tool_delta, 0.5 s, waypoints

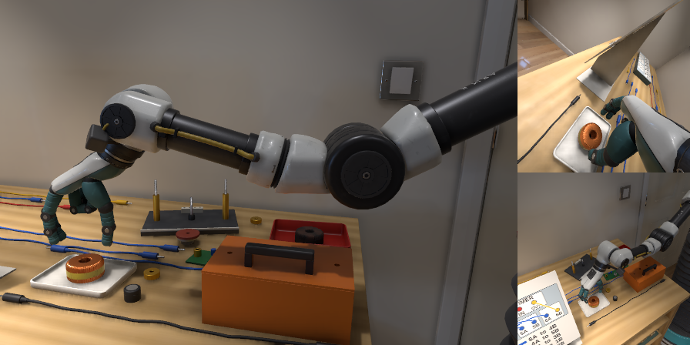R -270 244 564, 0 100 0, -99 0 12, 66, tips 15 6 124, 24 87 126, 7 87 126, -10 40 66, -22 39 60. Base. Camera 1138, 1 23 97, 100 -3 0

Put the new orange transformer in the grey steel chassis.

R499499544500500500501t500500500i500501500m500500500r500500500l500500500 B500500500
